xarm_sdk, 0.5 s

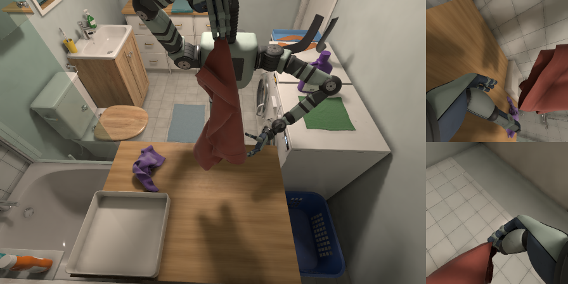R 532 -31 1602, 72 29 -63, 57 25 78, 0, tips 6 39 102, 17 38 104, 2 48 108, -11 38 103. L 428 99 1034, 15 -97 21, -77 2 64, 81, tips 13 10 103, 18 -89 104, 3 -89 105, -11 -90 102. Base. Camera 983 -41 1821, -58 -2 -81, -4 100 0
right.set_servo_cartesian([531.7, -30.8, 1602.5, 128.7, 0.8, 112.5])
right.set_gripper_position(0)
right.move_thumb(6.5, 38.9, 101.9)
right.move_index(17.5, 38.2, 104.0)
right.move_middle(2.2, 47.6, 107.7)
right.move_ring(-10.5, 37.7, 102.6)
left.set_servo_cartesian([427.9, 99.4, 1034.4, 72.0, -47.9, 22.4])
left.set_gripper_position(850)
left.move_thumb(12.6, 10.3, 103.3)
left.move_index(17.7, -89.0, 104.3)
left.move_middle(3.3, -89.4, 105.3)
left.move_ring(-10.6, -90.1, 102.1)
base.move(0.0, 0.0, 0.0)

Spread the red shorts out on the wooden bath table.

right.set_servo_cartesian([531.4, -31.0, 1603.0, 128.7, 0.8, 112.5])
right.move_thumb(18.8, 74.5, 76.4)
right.move_index(15.1, 16.8, 90.2)
right.move_middle(4.9, 27.6, 96.4)
right.move_ring(-10.5, 37.6, 102.6)
left.set_servo_cartesian([438.7, 60.0, 1037.8, 61.7, -47.6, 29.4])
left.set_gripper_position(713)
left.move_thumb(12.9, -6.8, 105.9)
left.move_index(17.7, -77.1, 106.4)
left.move_middle(3.4, -81.1, 105.7)
left.move_ring(-10.5, -81.9, 102.2)
base.move(-0.1, 0.0, 0.0)
